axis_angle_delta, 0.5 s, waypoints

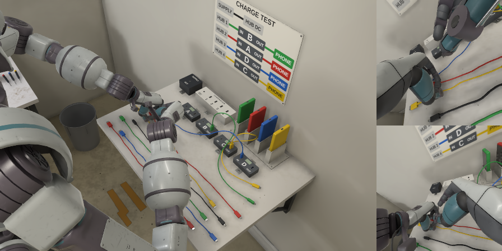R 569 150 940, -1 84 -54, 100 -2 -6, 14, tips 22 34 153, 23 82 154, 9 55 93. L 582 236 811, 0 0 -100, -100 1 0, 0, tips 24 -48 133, 28 -66 136, 9 -54 88. Base. Camera 73 -696 1882, 41 55 -73, 80 -60 0

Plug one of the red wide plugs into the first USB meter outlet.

right position: 0.0 0.0 -0.1; rotation: -0.13 0.91 0.40 0.1; thumb: 0.0 0.0 0.0; index: 0.0 0.0 0.0; middle: 0.0 0.0 -0.1
left position: 0.2 -0.4 -0.9; rotation: 0.81 0.49 0.33 0.1; thumb: 0.1 -0.6 -0.2; index: 0.1 0.6 -0.3; middle: 0.0 0.0 -0.7
base: 0.0 0.0 0.0
